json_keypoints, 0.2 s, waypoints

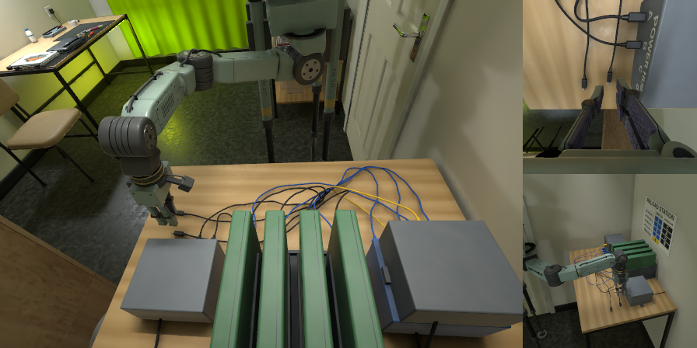R 711 -406 105, -1 -12 -99, 99 -13 0, 21. Camera 1054 -142 592, -67 -5 -74, 5 99 -11
{"arm": {"points": [712.4, -391.4, 224.5, 690.4, -403.1, 105.3, 730.9, -408.4, 105.4]}}

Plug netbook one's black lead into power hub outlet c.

{"arm": {"points": [713.2, -391.6, 212.0, 690.9, -402.7, 92.8, 731.3, -409.1, 92.9]}}
